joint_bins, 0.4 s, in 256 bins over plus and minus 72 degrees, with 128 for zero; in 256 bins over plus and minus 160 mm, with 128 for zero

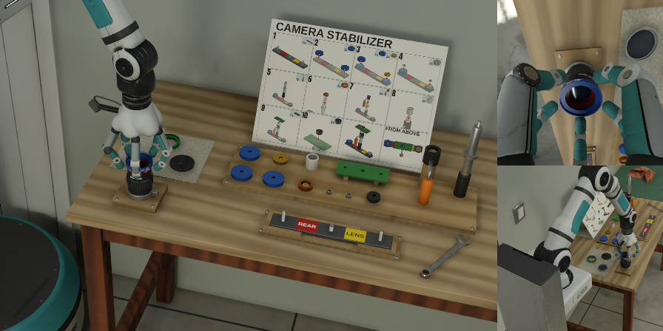R joints 4 44 102 0 34 -46, 592 -38 905, 0 0 -100, 75 66 0, 66, tips 0 -41 147, 39 -13 146, 24 33 147, -24 33 146, -39 -13 147. Torso joints 776. Camera 1318 -1266 2001, -28 74 -61, 92 40 5

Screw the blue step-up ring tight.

128 128 128 128 128 55 91 128 132 128 125 129 128 126 125 128 129 125 128 131 129 128 128
